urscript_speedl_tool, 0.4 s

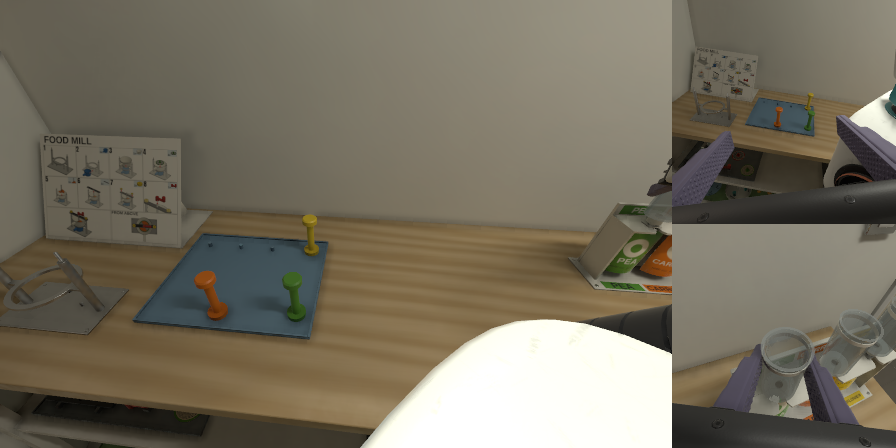R 698 279 490, 49 58 65, 81 -1 -59, 47. L -253 46 -216, 1 34 94, 97 -25 7, 128. Base. Head -43 36. Camera 1370, 0 59 81, 100 0 0

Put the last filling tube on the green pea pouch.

speedl(in_tool([0.000, 0.000, 0.000, 0.00, 0.00, 0.00]), a=5) # right
rq_move(136) # right
speedl(in_tool([0.000, 0.000, 0.000, 0.00, 0.00, 0.00]), a=5) # left
rq_move(0) # left
set_base([0.000, 0.000, 0.000])
set_head([0.00, 0.00])
